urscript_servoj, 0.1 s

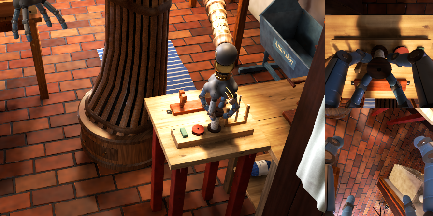R joints -16 9 -6 109 21 -102 -3, 570 44 329, 9 39 -92, 84 47 28, 195, tips 0 -110 179, 109 0 179, 0 109 179, -109 0 179. L joints -72 -35 104 70 34 -81 147, 329 789 132, 0 0 -100, 99 14 0, 55, tips 0 37 179, 36 0 179, 0 -37 179, -38 0 179. Torso joints 697. Camera 1533 1362 1312, -61 -43 -67, -60 80 4
servoj([-0.2708, 0.1494, -0.0963, 1.8939, 0.3603, -1.7889, -0.0582]) # right
rq_move(0) # right
set_thumb([0.000, -0.110, 0.179]) # right
set_index([0.109, 0.000, 0.179]) # right
set_middle([0.000, 0.109, 0.179]) # right
set_ring([-0.109, 0.000, 0.179]) # right
servoj([-1.2567, -0.6048, 1.8201, 1.2230, 0.5856, -1.4181, 2.5733]) # left
rq_move(183) # left
set_thumb([0.000, 0.037, 0.179]) # left
set_index([0.036, 0.000, 0.179]) # left
set_middle([0.000, -0.037, 0.179]) # left
set_ring([-0.038, 0.000, 0.179]) # left
set_torso([0.697])

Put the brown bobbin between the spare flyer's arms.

rq_move(186) # left
set_thumb([0.000, 0.039, 0.179]) # left
set_index([0.035, 0.000, 0.179]) # left
set_middle([0.000, -0.033, 0.179]) # left
set_ring([-0.036, 0.000, 0.179]) # left
